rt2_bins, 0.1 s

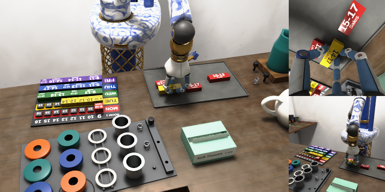R 467 264 36, -8 -2 -100, 97 22 -9, 29, tips 0 -34 146, 13 9 145, -15 9 146. Base. Camera 1272 171 706, -75 -2 -66, -4 100 1

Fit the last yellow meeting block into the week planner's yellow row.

0 129 124 136 128 128 128 231 128 128 128 128 128 128 128 128 128 128 128 128
